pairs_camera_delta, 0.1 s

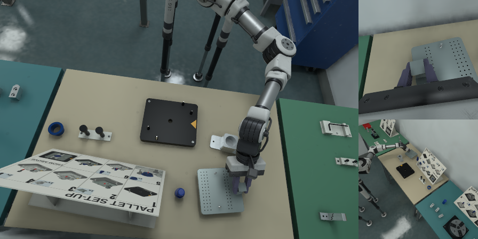R 206 234 688, -3 91 41, -99 2 -11, 27. Base. Camera 777, 11 -41 -90

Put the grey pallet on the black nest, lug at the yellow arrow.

position x=-18 y=-49 z=-31 rotation rx=-0.5 ry=-0.6 rz=+1.3 grip=-27 | base forward=+0 left=+0 turn_left=+0.0
